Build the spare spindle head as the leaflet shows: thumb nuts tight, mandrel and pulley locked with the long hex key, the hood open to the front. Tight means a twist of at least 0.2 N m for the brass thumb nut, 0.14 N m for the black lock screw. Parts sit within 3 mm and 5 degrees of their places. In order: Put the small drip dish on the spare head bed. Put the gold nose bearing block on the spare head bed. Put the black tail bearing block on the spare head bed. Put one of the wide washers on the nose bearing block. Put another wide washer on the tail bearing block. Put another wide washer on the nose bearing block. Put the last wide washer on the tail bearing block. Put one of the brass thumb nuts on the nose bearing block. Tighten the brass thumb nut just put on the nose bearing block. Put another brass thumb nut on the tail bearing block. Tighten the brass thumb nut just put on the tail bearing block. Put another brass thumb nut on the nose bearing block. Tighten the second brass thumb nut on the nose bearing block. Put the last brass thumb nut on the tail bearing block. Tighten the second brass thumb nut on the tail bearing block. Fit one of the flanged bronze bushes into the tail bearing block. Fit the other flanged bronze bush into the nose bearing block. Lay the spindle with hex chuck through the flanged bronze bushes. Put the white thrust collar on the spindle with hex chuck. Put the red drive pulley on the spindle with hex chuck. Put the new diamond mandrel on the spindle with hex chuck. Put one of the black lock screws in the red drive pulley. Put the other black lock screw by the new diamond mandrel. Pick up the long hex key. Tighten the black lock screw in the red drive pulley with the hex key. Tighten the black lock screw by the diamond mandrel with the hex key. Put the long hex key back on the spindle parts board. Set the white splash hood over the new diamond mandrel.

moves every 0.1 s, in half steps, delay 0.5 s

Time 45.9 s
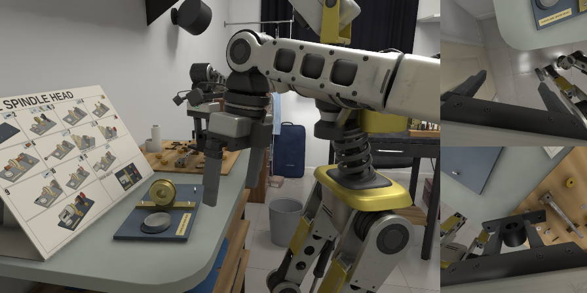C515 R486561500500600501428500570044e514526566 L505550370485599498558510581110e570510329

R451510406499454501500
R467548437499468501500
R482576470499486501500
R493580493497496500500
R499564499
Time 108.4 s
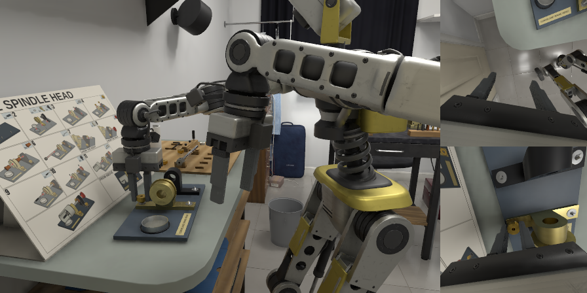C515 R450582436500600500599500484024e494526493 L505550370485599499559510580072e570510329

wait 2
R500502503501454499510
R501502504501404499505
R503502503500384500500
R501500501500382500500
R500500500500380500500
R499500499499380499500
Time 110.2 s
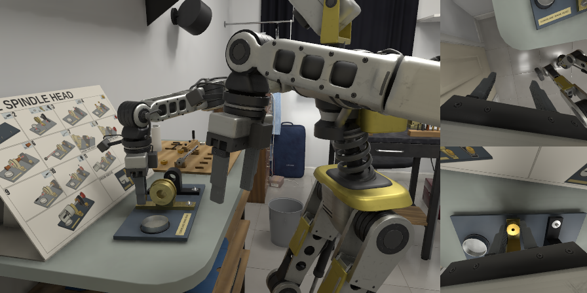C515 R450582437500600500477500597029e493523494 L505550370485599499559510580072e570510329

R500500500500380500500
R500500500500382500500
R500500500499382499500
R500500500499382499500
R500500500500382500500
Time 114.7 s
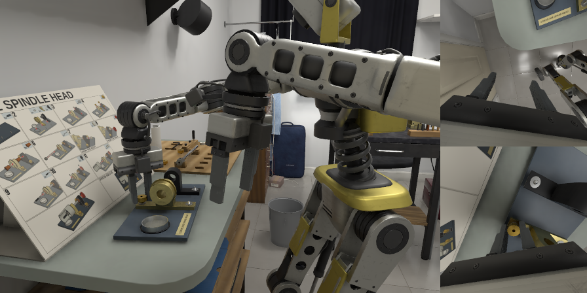C515 R450582437500600500590500543025e494525494 L505550370485599499559510580072e570510329

hold
R500498500500452500510
R500498500500402500504
R500498500500380500500
R500500500501380499500
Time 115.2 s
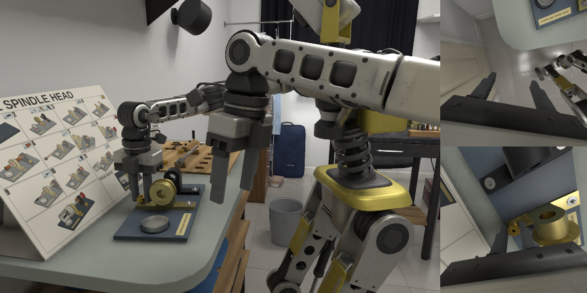C515 R450582437500600500595500469025e494526494 L505550370485599499559510580072e570510329

R500500500501380499500
R500498500500380500500
R500500500499380499500
R500500500499380499500
R501500499500380500500
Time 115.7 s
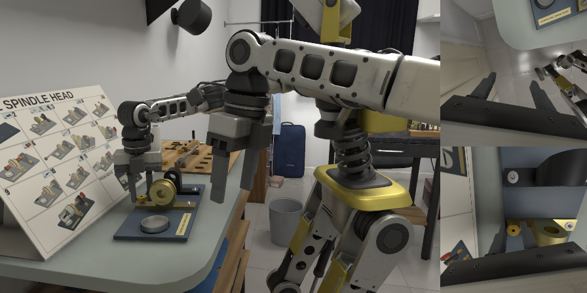C515 R450582437500600500597500525029e494525494 L505550370485599499559510580072e570510329

R500500500500382500500
R500500500500382500500
R500500500500380500500
R500500500499380499500
R501500501499380499500
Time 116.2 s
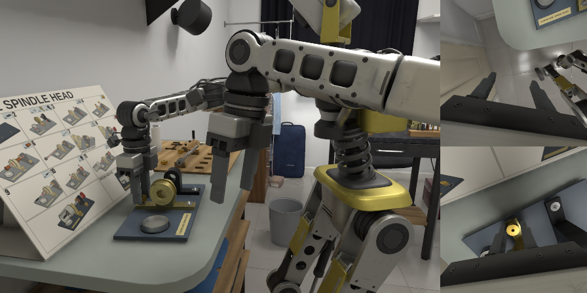C515 R450582437500600500533499595029e494523494 L505550370485599499559510580072e570510329

R500500500500380500500
R500500500500380500500
R500500500500380500500
R499498501500380500500
R500500500500380500500
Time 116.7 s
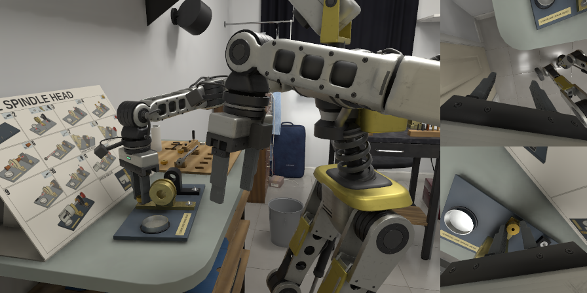C515 R450582437500600500423500564029e493522494 L505550370485599499559510580072e570510329

R501500499499380499500
R500500500499380499500
R499500501500380500500
R500500500500380500500
R501500499500380500500
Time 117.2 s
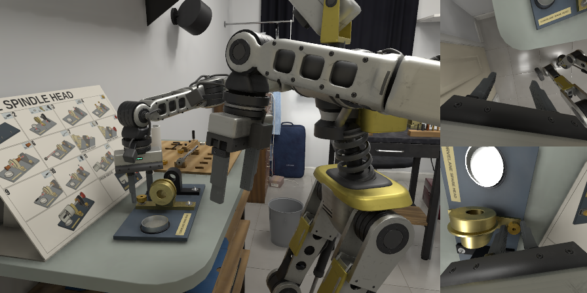C515 R450582437500600500404500471029e493521494 L505550370485599499559510580072e570510329

R500500500500380500500
R500500500500388500500
R500500500500430500500
R500500500500482500488
R500500500500544500500
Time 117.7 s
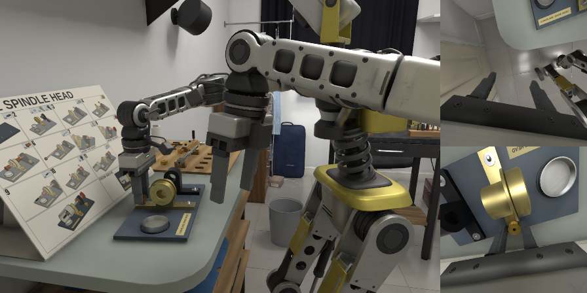C515 R450582437500600500482500402029e493520494 L505550370485599499559510580072e570510329

R499500501500594500500e500508500
R499500501500616500500
R499500501500620500500
R499500501500620500490
R500500503500620500500
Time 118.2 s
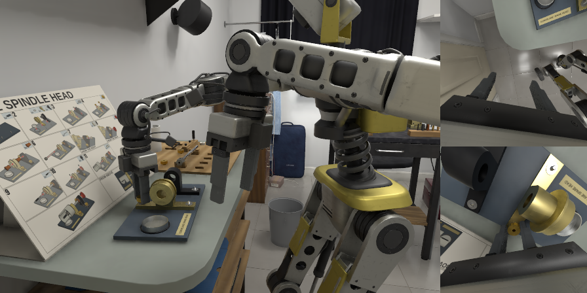C515 R450582437500600500562500421024e493520494 L505550370485599499559510580072e570510329

R499500504501620499500
R499500504501620499500
R499498504501620501500
R500498506503620500500
R500498506501620499500
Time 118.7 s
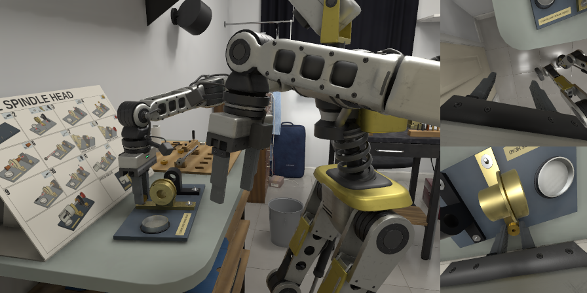C515 R450582436500600500480500402024e493521494 L505550370485599499559510580072e570510329

R500498506501620499500
R501498504501620499500
R503498506501620499500
R503498506501620499500e501510501
R503498506501620499500
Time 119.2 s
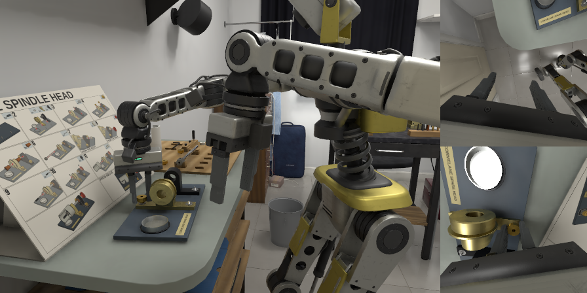C515 R450582436500600500401500484024e493521494 L505550370485599499559510580072e570510329

R504498504501620499500
R504498504501620499500
R504498504501620499500
R503498503501620499500
R503498503501620499500
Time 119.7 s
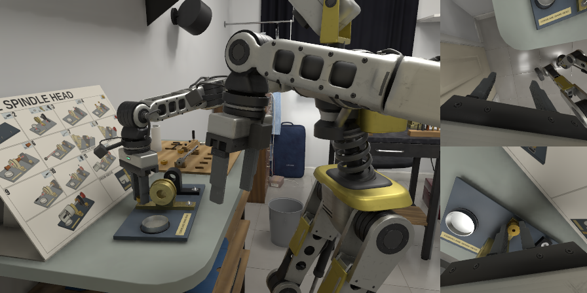C515 R450582436499600500440500580024e493523494 L505550370485599499559510580072e570510329

R504498501500620500500
R504498501500620500500
R503498500499618499500
R503498500499618499500
R501498501500612500500
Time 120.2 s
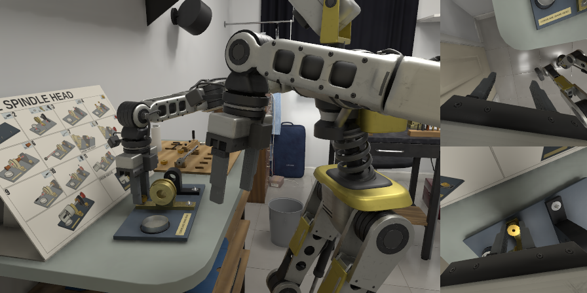C515 R450582437499600500534500594024e494524494 L505550370485599499559510580072e570510329

R501498501500572500500
hold
R500498500500504500500
hold
hold
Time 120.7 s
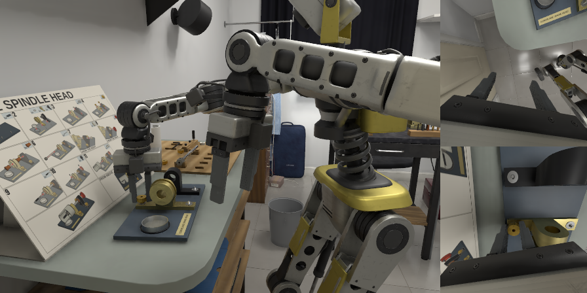C515 R450582437500600500599500513024e494525494 L505550370485599499559510580072e570510329

hold
hold
R500496500
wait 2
R500496500500452500510
R500496500500402500505
R500496500500382500500
R501500501501382499500
R501502501501380499500
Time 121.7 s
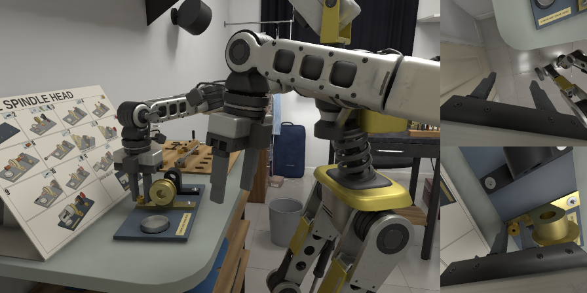C515 R450582437500600500595500470024e494526494 L505550370485599499559510580072e570510329

R501500499499380499500
R500500500500380500500
R499500501500380500500
R500500500500380500500
R500500500500380500500
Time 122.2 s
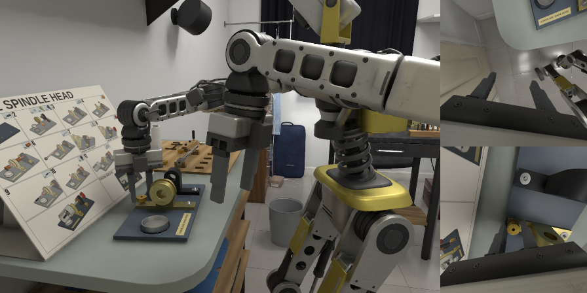C515 R450582437500600501589500546029e494524494 L505550370485599499559510580072e570510329

R500500500499380499500
R500500500499382499500
R500500500500382500500
R500500500500380500500
R499500499500380500500
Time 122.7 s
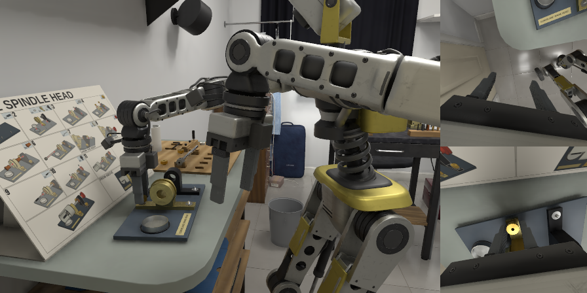C515 R450582437500600501499499600029e493523494 L505550370485599499559510580072e570510329

R500500500500380500500
R500500500499380499500
R500500500499380499500
R500500500500380500500
R501500499500380500500
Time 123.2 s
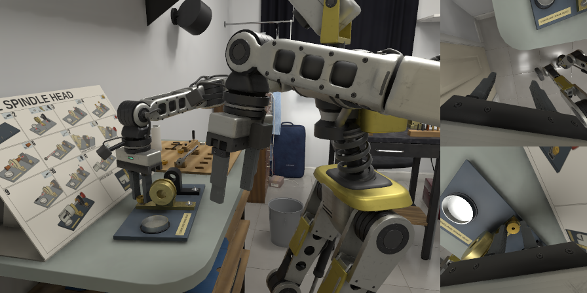C515 R450582437500600500411500545029e493521494 L505550370485599499559510580072e570510329

R500500500500382500500
R500500500500382500500
R500500500500380500500
R500500500500380500500
R500500500500380500500
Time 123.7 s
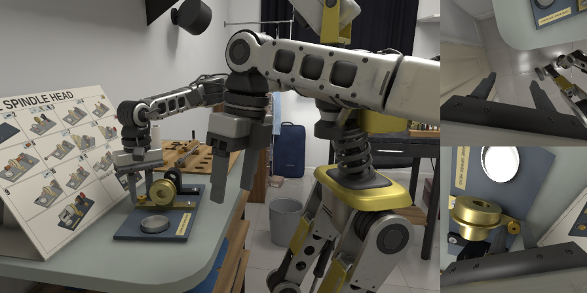C515 R450582437500600500419500441029e493520494 L505550370485599499559510580072e570510329

R500500500500388500500
R500500500500430500500
R500500500500482500487
R501500501501544499500e503510497
R499500501501592499500
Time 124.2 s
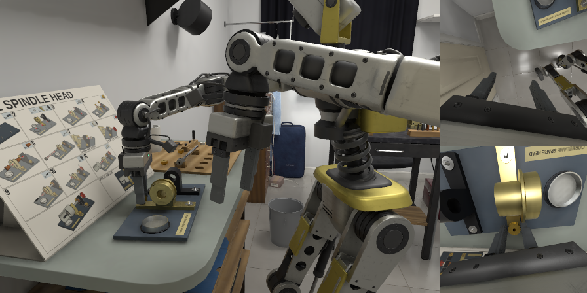C515 R450582437500600500504500400029e493520494 L505550370485599499559510580072e570510329

R499500501500616500500
R499500501500620500500
R500500503500620500490
R500498503500620500500
R500498503500620500500
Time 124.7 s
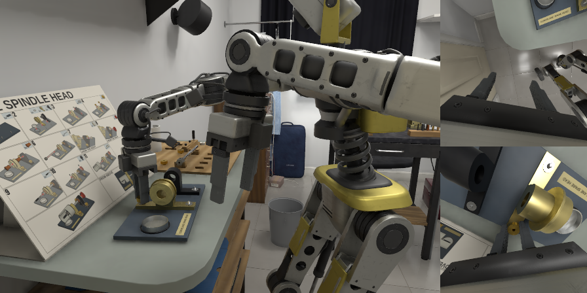C515 R450582437500600500559500419024e493520494 L505550370485599499559510580072e570510329

R500498503500620500500
R500498503500620500500
R500498503500620500500
R501498504501620499500
R501498504501620499500
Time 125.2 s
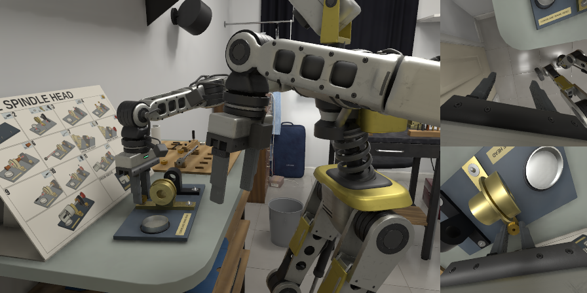C515 R450582436500600500450500414024e493521494 L505550370485599499559510580072e570510329

R501498504501620499500
R501498504501620499500
R501498504501620499500
R501498504501620499500
R501498504501620499500
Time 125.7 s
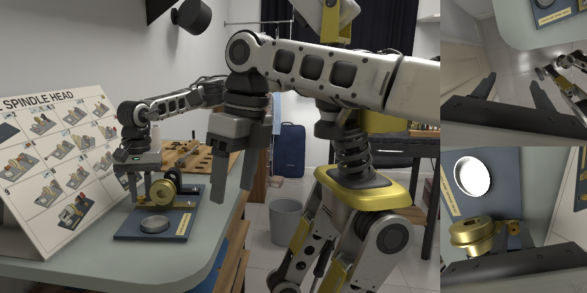C515 R450582436500600499400500505024e493522494 L505550370485599499559510580072e570510329

R503498503501620499500
R503498503501620499500
R503498503501620499500
R503498503501620499500e503510497
R503498503500620500500
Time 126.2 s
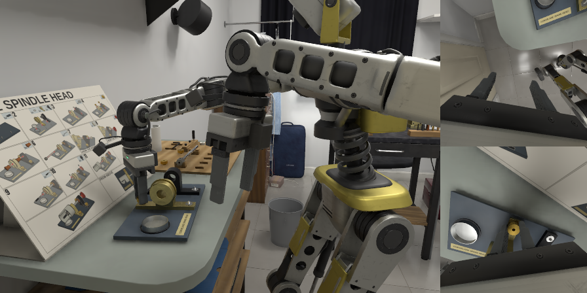C515 R450582436500600500459500591024e493522494 L505550370485599499559510580072e570510329

R501498501500618500500
R501498501500618500500
R501498501500620500500
R501498501500612500500
R501498501500572500500
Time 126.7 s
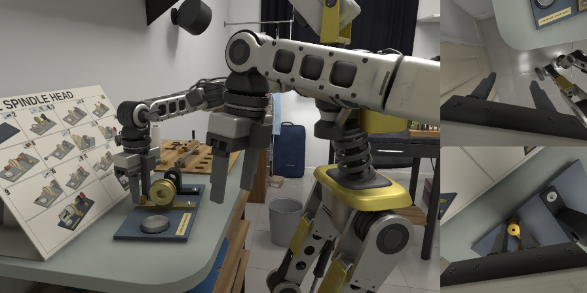C515 R450582437500600500563500578024e494524494 L505550370485599499559510580072e570510329

hold
hold
R501498501500500500500
hold
hold
